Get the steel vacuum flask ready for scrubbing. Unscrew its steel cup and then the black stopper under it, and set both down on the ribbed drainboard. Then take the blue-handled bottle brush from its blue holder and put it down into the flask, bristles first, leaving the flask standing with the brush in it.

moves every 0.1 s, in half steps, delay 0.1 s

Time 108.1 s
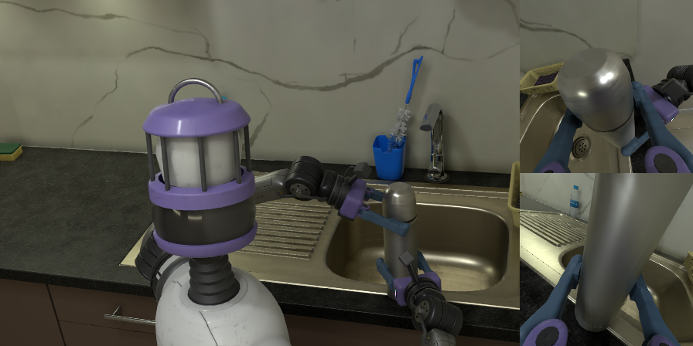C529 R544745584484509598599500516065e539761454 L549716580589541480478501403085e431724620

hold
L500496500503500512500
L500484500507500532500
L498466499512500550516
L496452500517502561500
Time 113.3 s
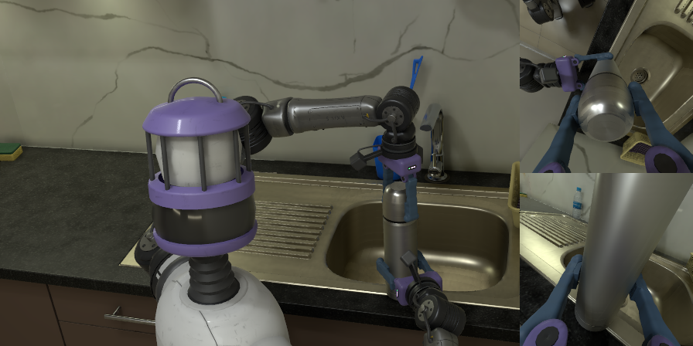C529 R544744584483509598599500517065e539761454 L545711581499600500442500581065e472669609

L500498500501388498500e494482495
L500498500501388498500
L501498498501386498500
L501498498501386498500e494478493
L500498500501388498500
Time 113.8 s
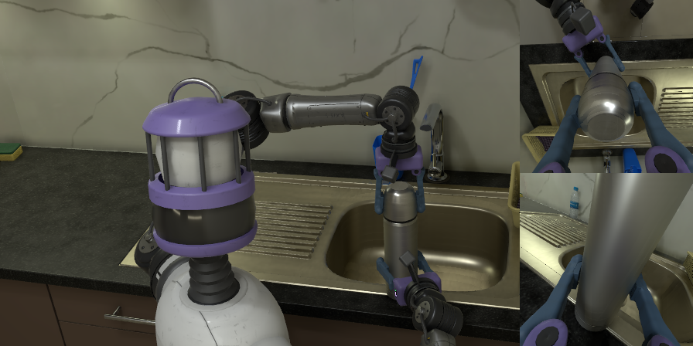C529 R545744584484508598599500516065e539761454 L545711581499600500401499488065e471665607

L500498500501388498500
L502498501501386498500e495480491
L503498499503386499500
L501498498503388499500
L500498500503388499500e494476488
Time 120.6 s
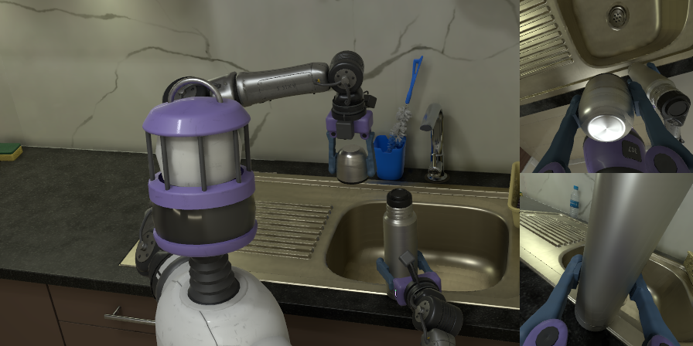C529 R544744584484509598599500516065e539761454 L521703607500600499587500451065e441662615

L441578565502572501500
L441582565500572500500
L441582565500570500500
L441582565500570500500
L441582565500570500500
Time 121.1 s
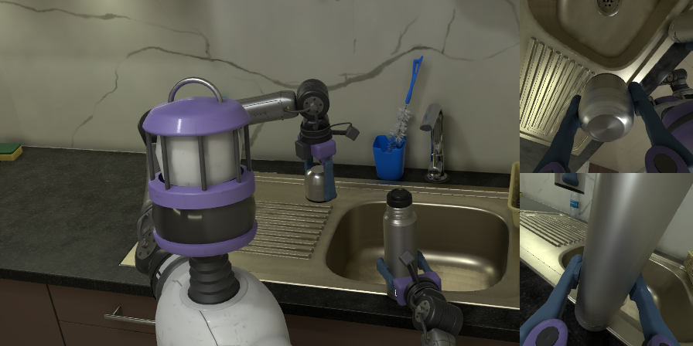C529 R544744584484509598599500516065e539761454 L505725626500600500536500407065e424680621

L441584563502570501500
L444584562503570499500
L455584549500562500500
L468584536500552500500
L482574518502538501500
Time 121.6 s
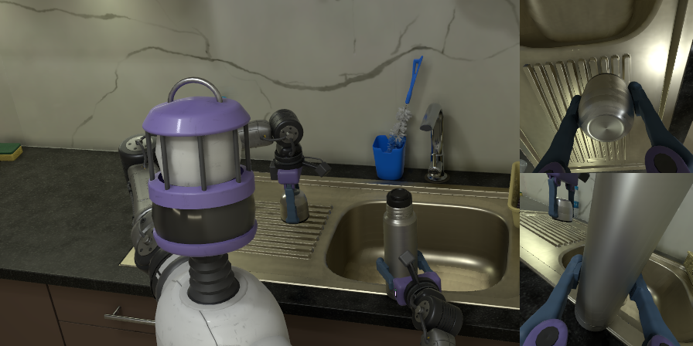C529 R544744584484509598599500516065e539761454 L491748641500600499475499403065e413692621

L495560506502524501500
L501544498501514498500
L501530498
L498514499500500500500
L500502500
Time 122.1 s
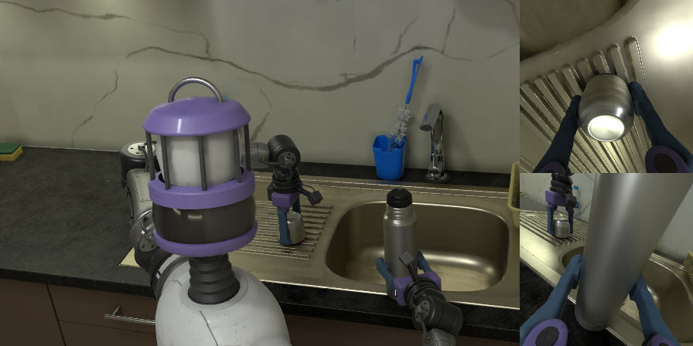C529 R544744584484509598599500516065e539761454 L489761643500600500459500409065e413694621

hold
hold
L500500500500500500521
hold
hold
hold
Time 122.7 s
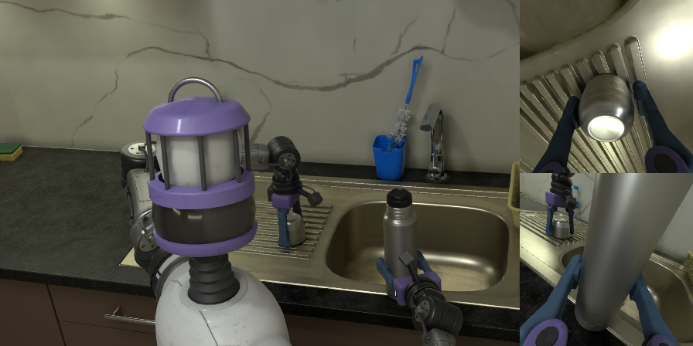C529 R544744584484509598599500516065e539761454 L489762643500600500459500409086e413694621

L500500500
hold
L500488500500502500500
L500468500500506500500
L501440498500514500500
L504414495500522500500
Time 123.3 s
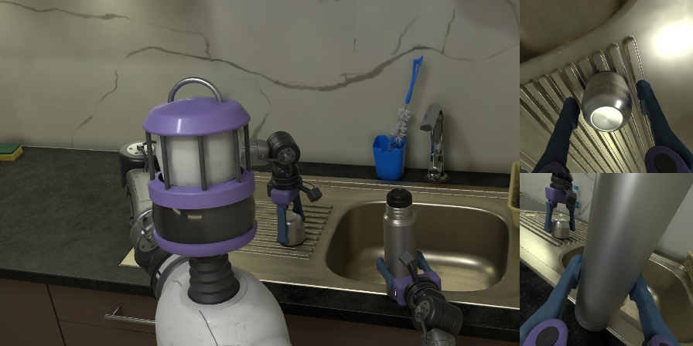C529 R544744584484509598599500516065e539761454 L489755643500600500454500411086e412693621

L518402480500536500490
L538402458500556500500
L552408441499570502500
L560412433499576502500
L563416432500576500500
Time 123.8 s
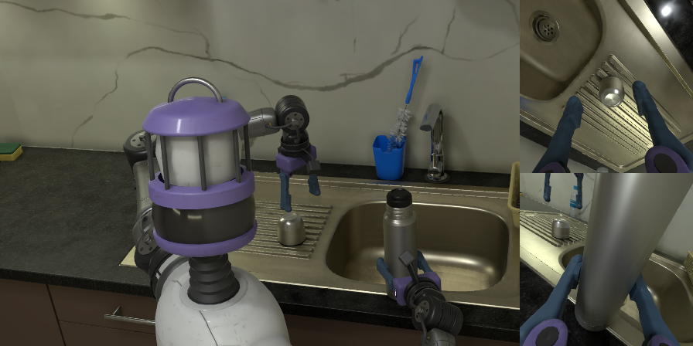C529 R544744584484509598599500516065e539761454 L500729631500600500415500447076e421685622

L564416431500576500500
L562416430500578500500e566444491
L562418430500578500500e567442485
L564422431500578500500
L565428429498582499500
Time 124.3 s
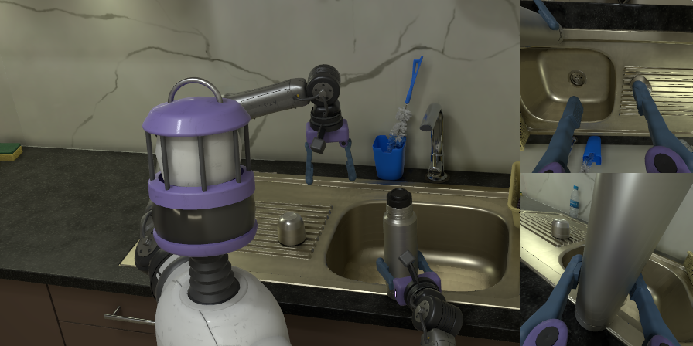C529 R544744584484509598599500516065e539761454 L517706612500600501402500518076e440671619

L565442429498584499500
L562462430500586500500e572470474
L560482433500588500500e568478473
L559494435500586500500e565490475
L558502439500584500500e563496475
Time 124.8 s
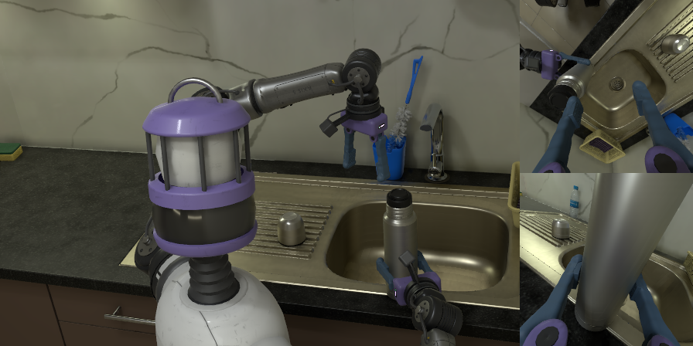C529 R544744584484509598599500516065e539761454 L534697593499600500447499584076e460664612

L554504442498582499500e559498475
L545504448498570499500
L534502461501552498500
L519502478501532498500
L508500493
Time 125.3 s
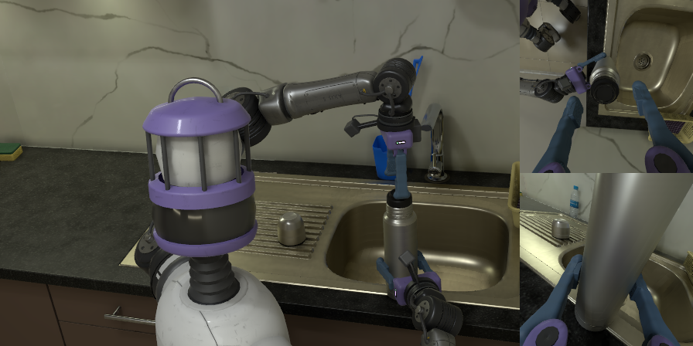C529 R544744584484509598599500516065e539761454 L545697581500600500501500600076e472664606

hold
hold
L500500500500500500500
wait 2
L498512499500506500494
L498526499500514500500
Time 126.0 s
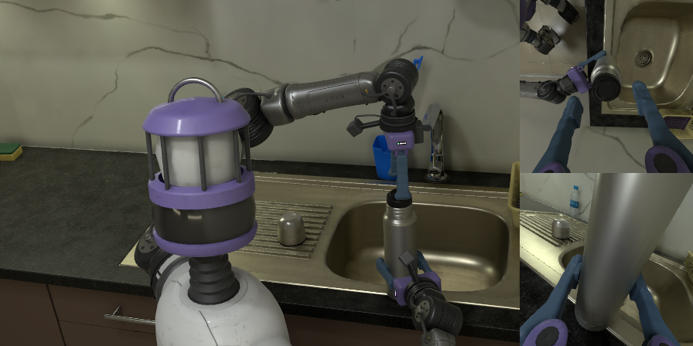C529 R544744584484509598599500516065e539761454 L545698580500600500504500600075e473665606

L500534500500514500500
L500534500500510500500
L500526500
L500516500500502500500
hold
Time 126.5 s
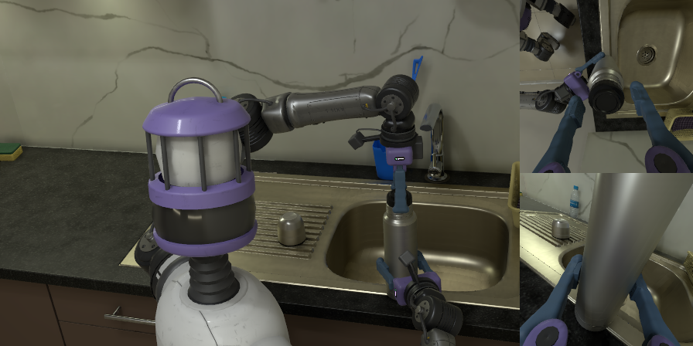C529 R544744584484509598599500516065e539761454 L545706581500600500512500599070e472668608

hold
L500500500500500500460
L500500500500500500460
L500500500500500500460
L498500499500500500460
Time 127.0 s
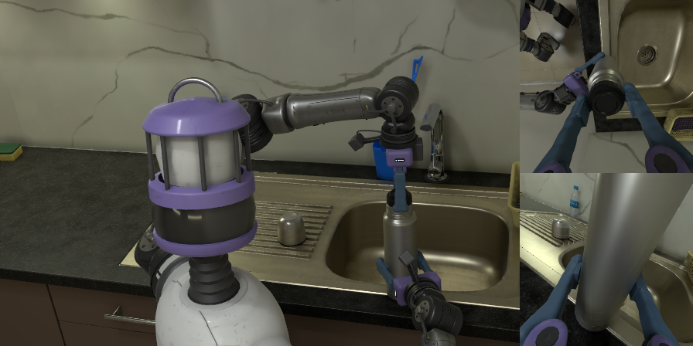C529 R544744584484509598599500516065e539761454 L545706581500600500512500599048e472669608

L498500499500500500490
L500500500500500500490
L500498500500500500490
hold
hold
hold
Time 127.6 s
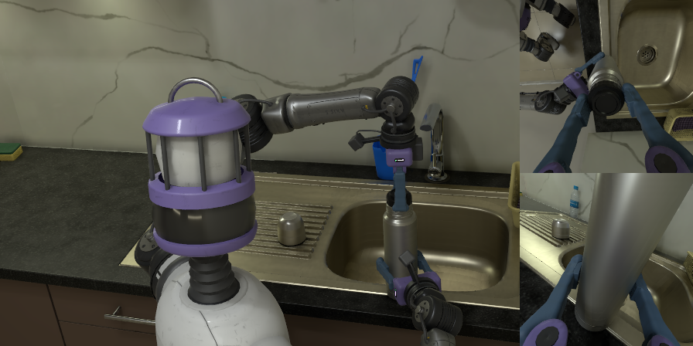C529 R544744584484509598599500516065e539761454 L545706581500600500512500599047e472669608

hold
L500500500500488500500
L500500500500476500500
L500500500500460500500
L500500500500444500500e495486496
L500500500500430500500
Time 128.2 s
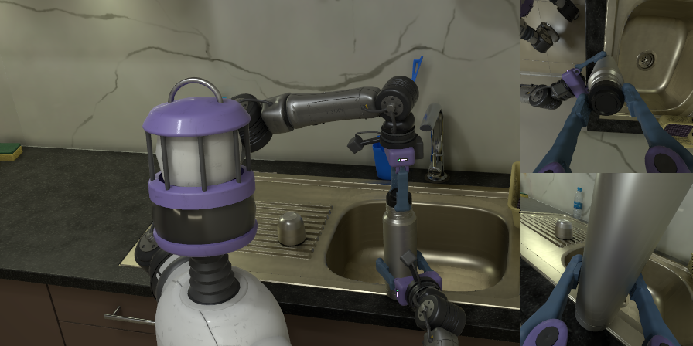C529 R544744584481509598598500519065e540760454 L545706581500600500488500599047e472667608

L500500500500420500500
L500500500500404500500
L501500498500392500500e494480493
L499498497500388500500
L499498497500386500500
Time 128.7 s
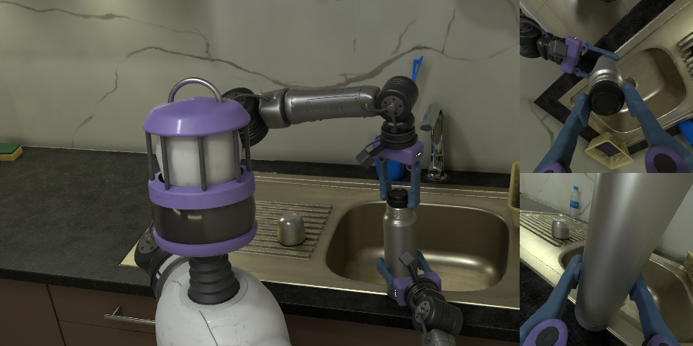C529 R544744584484508598599500516065e539761454 L545706581500600500414500551047e471663606

L500500500500386500500
L500500500500386500500e494480490
L501500498500386500500
L501498498500388500500
L501498498501388498500e494478490
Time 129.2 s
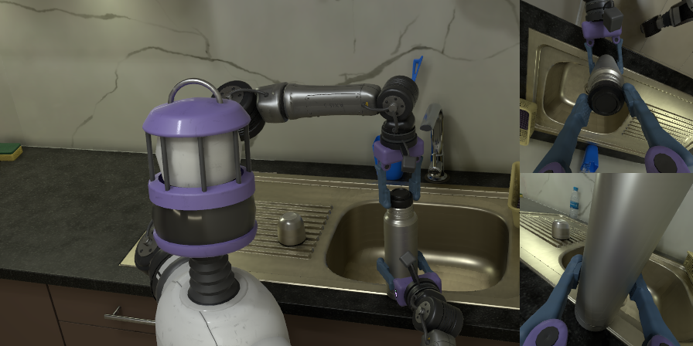C529 R545744584484508598599501516065e539761454 L545706581499600500414499449047e470659604

L500500500501386498500
L501500498501386498500e493476488
L500500500501386498500
L500498500501386498500
L502498501500388500500e495474482
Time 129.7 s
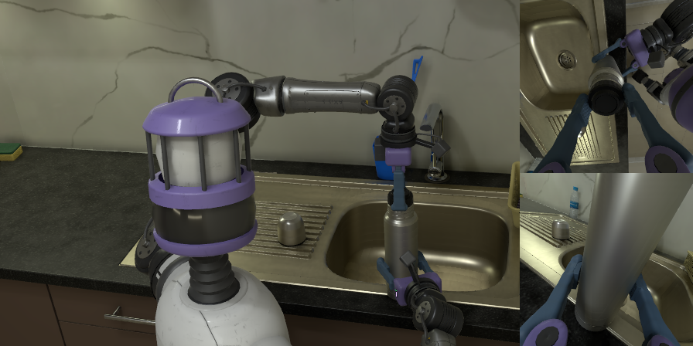C529 R545744584484509598599501516065e539761454 L545706580500600500504500400047e468653601

L502498501500388500500
L501498498501386498500
L500500500501386498500e497492492
L500500500500386500500e500502500
L502500501500386500500e500500500
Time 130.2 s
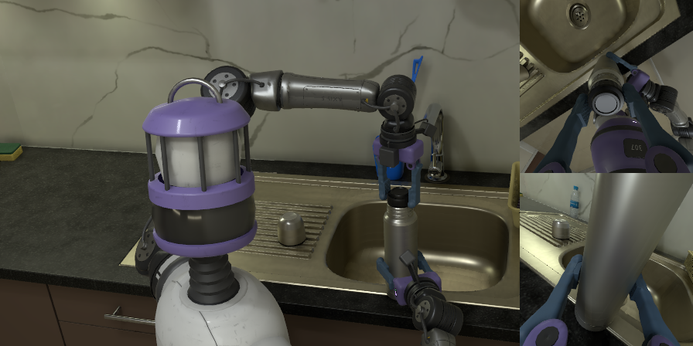C529 R544744584483509598599501517065e539761454 L545705580500600499590500455047e467649598

L502498501500386500500e500498500
L500498500500386500500e499498497
L500500500500386500500e499502502
L500500500502388501500
L500500500500396500517
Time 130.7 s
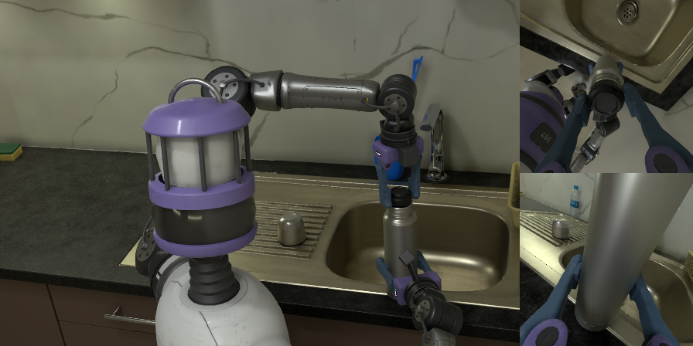C529 R544744584483509598599500517065e539761454 L545705581500600500582500557047e467647597

L500498500500434500500
L500498500500476500500
hold
L498500499500508500500
L498500499500550500500
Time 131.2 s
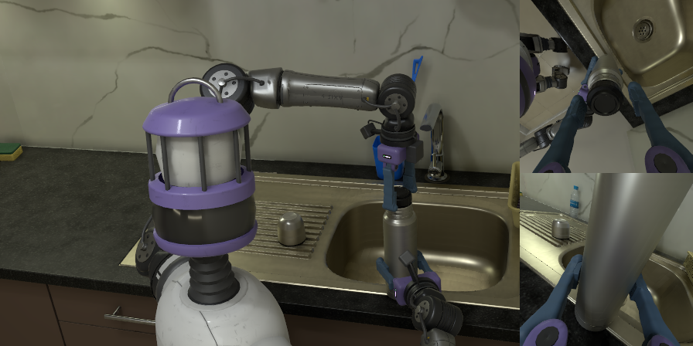C529 R544744584484509598599500516065e539761454 L545705581500600499564500577064e467646596

L500500500500594500500
L500502500500614500500
L500500500501618498500
L500500500501620498500
L500500500500618500500
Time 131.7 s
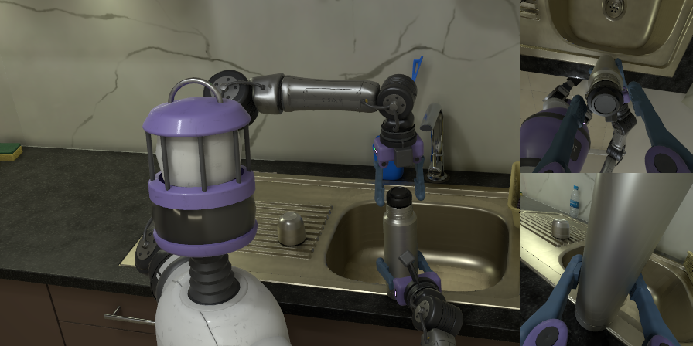C529 R544744584484509598599500516065e539761454 L545705581500600500599500487064e468653601

L500500500500618500500
L500500500500618500500e506518510
L498500499500618500500
L499498497500618500500
L500500500500618500500
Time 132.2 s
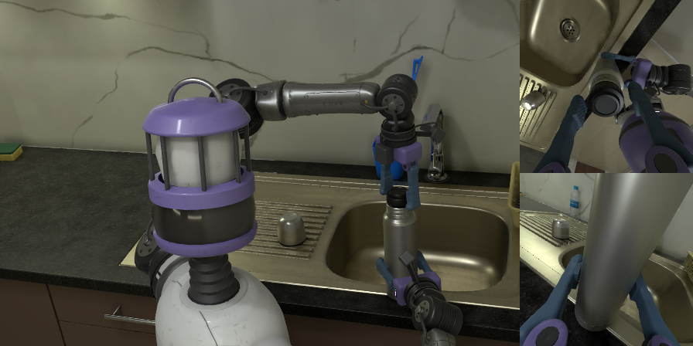C529 R544744584484509598599500516065e539761454 L545705580500600500531500405064e470659605

L500500500500618500500e506516507
L500500500500618500500
L500500500500620500500
L500502500500618500500
L500500500500618500500e505514504
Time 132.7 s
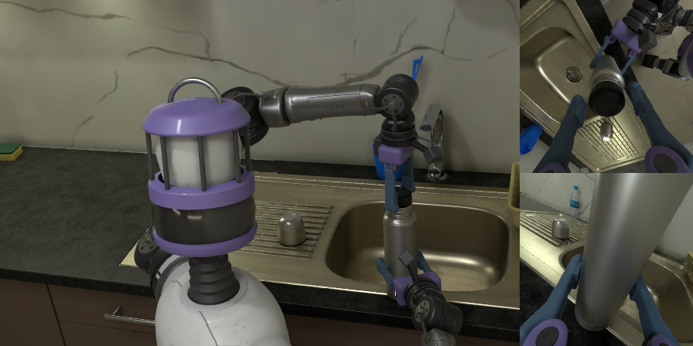C529 R544744584484509598599500516065e539761454 L545705581500600500428500430064e471665607

L500498500500618500500
L500500500500610500460
L500500500500568500460
L498500499500524500460
L499500497500504500460
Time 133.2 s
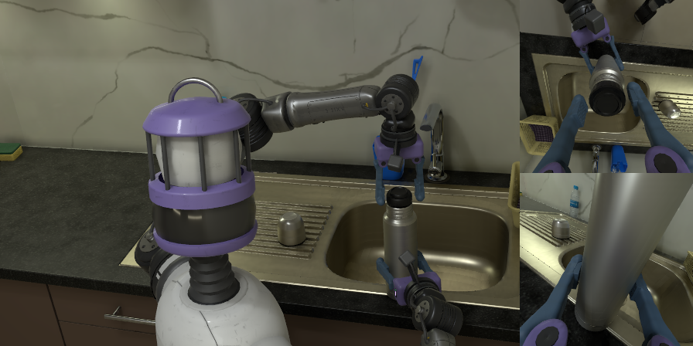C529 R545744584484509598599500516065e539761454 L545705581500600500400500499049e472668608

L501500498500500500490
L500500500500500500490
L500500500500492500490
L500496500500450500500e495486496
L500494500500406500500
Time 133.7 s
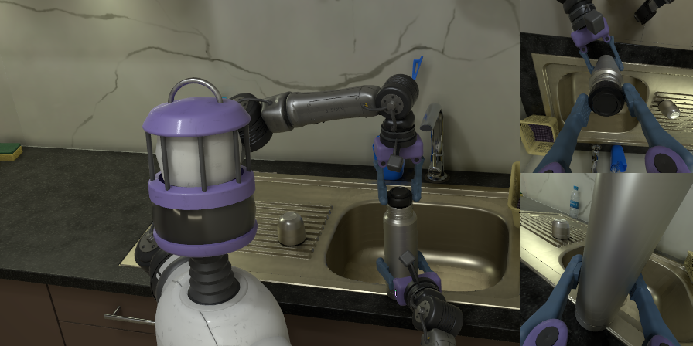C529 R544744584484509598599500517065e539761454 L545705581500600500401500483047e472667608

L501492498500386500500
L501494498500382500500
L500496500500382500500e493478492
L500496500501380498500
L500494500501380498500
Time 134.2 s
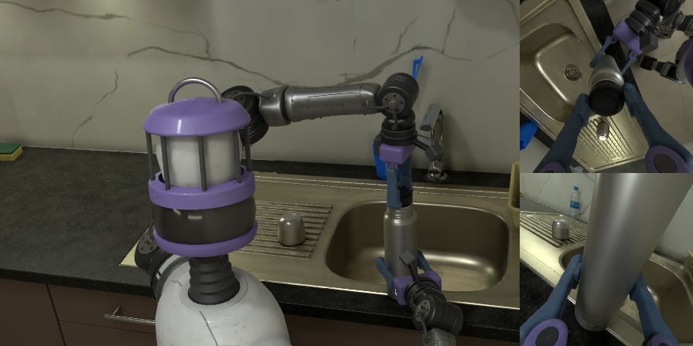C529 R544744584484509598599500517065e539761454 L545704581500600500471500404047e470662606

L500494500500382500500e494476488
L500494500500382500500
L501494498500382500500
L501494498500382500500
L500494500500380500500e493474486
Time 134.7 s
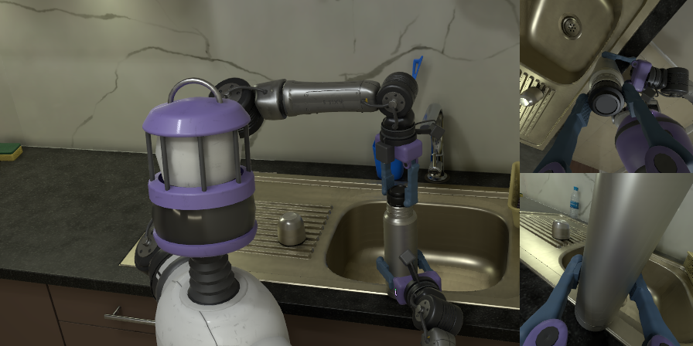C529 R544744584484509598599500517065e539761454 L545704581500600500573500432047e469656603

L500494500500380500500
L500494500500382500500
L501494498500382500500
L501494498500382500500e493470477
L501494498500382500500
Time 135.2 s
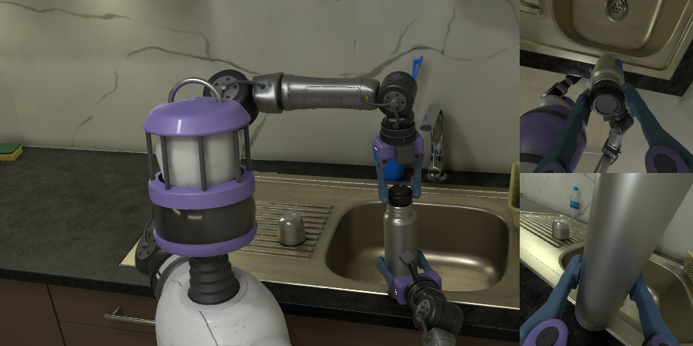C529 R544744584484509598599500517065e539761454 L545704581500600500593500536047e467649599

L500492500500390500500
L500494500500430500500
L500496500500474500500
hold
hold
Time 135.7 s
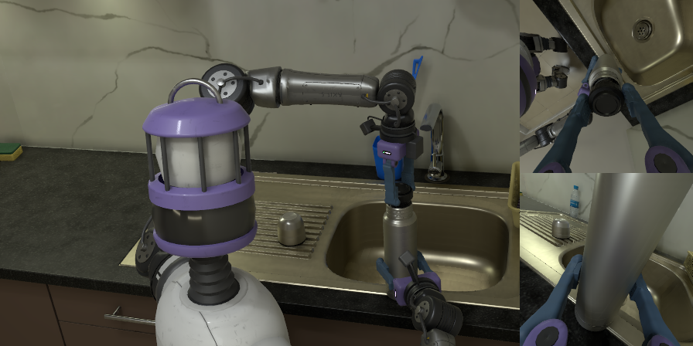C529 R544744584484509598599500516065e539761454 L546703580500600500561500579047e467646596

hold
hold
L497480501500508500500
L494462508500518500500
L478466536500532500500
L460484570500548500500
